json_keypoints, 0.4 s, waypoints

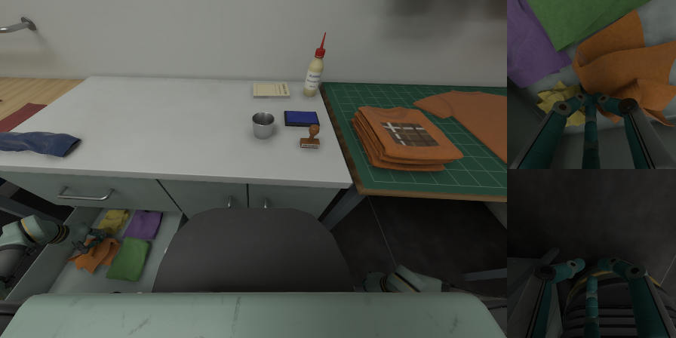R 132 -418 -21, 0 0 -100, -87 50 0, 24, tips 0 -20 147, 18 10 146, -17 10 147. L 309 634 38, 22 -6 -97, -97 5 -22, 0, tips 0 11 147, 5 -3 148, -5 -4 148. Base. Head 0 52. Camera 97 0 762, 62 0 -79, 0 -100 0
{"right": {"points": [131.9, -418.6, 99.5, 151.2, -429.5, -20.5, 112.9, -407.4, -20.5], "thumb": [0.0, -20.2, 146.7], "index": [17.7, 9.6, 146.3], "middle": [-17.1, 10.4, 146.7]}, "left": {"points": [282.7, 641.3, 155.2, 299.1, 634.2, 36.1, 318.6, 633.2, 40.5], "thumb": [0.0, 10.6, 147.4], "index": [5.0, -3.0, 148.1], "middle": [-5.1, -4.3, 148.0]}, "base": [0.0, 0.0, 0.000], "head": [-0.002, 0.902]}

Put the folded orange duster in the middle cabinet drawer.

{"right": {"points": [131.9, -418.5, 99.6, 151.1, -429.4, -20.4, 112.9, -407.4, -20.4], "thumb": [0.0, -20.0, 146.7], "index": [18.2, 10.2, 146.8], "middle": [-16.9, 10.4, 146.7]}, "left": {"points": [281.9, 640.1, 140.8, 295.2, 634.9, 20.2, 331.1, 633.2, 29.9], "thumb": [0.0, -8.3, 136.9], "index": [-18.5, 11.0, 129.9], "middle": [17.8, 9.8, 130.8]}}
